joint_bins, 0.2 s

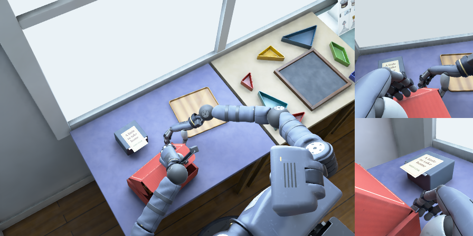R joints 50 30 -71 69 106 -37 -7, 569 -30 68, -33 58 -74, 87 49 0, 51, tips 16 14 124, 21 79 125, 4 80 125, -13 80 122, -28 82 109. L joints 50 41 -60 128 38 -74 86, 469 38 237, -3 -50 -87, -100 -2 5, 61, tips 16 -9 124, 21 -84 125, 4 -84 125, -12 -85 122, -28 -87 109. Torso joints 736. Base. Camera 63 472 1603, 34 -35 -87, -68 -74 3

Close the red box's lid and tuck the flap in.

128 128 128 128 128 128 128 134 128 128 128 128 128 128 128 128 128 128 128 128 128 128 128 109 132 120 137 78 143 133 159 128 128 128 128 128 128 128 128 128 128 128 128 128 128 128 128 128 128 128
